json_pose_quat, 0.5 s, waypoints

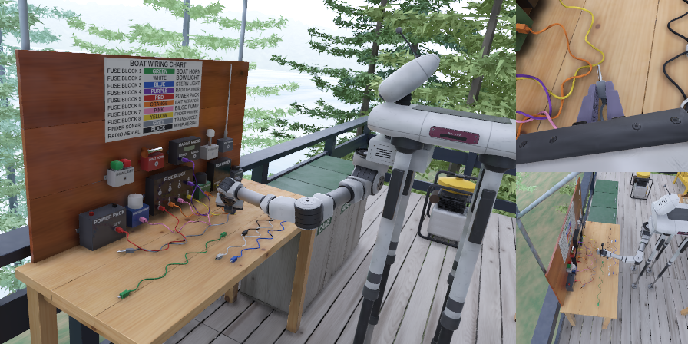R 755 135 53, 27 -65 -71, -92 -38 0, 13. Base. Camera -51 1485 732, 44 -85 -30, -87 -49 11
{"arm": {"position": [0.755, 0.135, 0.053], "rotation": [0.209, 0.770, -0.515, 0.315], "gripper": 0.013}, "base": [0.000, 0.000, 0.000]}

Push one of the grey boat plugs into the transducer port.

{"arm": {"position": [0.723, -0.066, 0.061], "rotation": [0.213, 0.770, -0.513, 0.315], "gripper": 0.000}}
